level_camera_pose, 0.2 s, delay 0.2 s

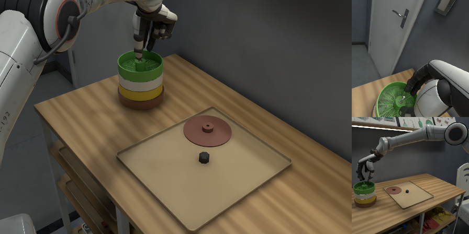R -83 565 1072, -16 99 7, 29 -2 96, 38, tips 22 33 177, 34 91 178, 9 92 178, -14 60 81, -31 58 73. Camera 1499, 2 61 79, 100 -3 0
R479641518484599507529498596038t500500500i500500500m500500500r500500500l500500500

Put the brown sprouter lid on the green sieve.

R496638504489599504521498598052t500497500i500512500m500511500r500495510l501497510
